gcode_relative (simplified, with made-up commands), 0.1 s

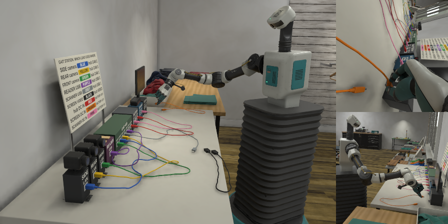R 531 -566 866, 49 -27 -83, 48 88 -1, 0, tips 15 36 124, 17 56 126, 6 44 67, -9 41 60, -21 40 55. Base. Camera 1192 1078 1325, -39 -87 -28, -92 40 2

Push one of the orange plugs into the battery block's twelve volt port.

G91 G1 X13.2 Y22.6 Z1.1 A0.0 B-0.4 C0.3 S0.0
M100 (middle) 0.0 0.0 -1.3
M100 (ring) 0.0 0.4 -1.5
M100 (little) -0.1 0.6 -1.0
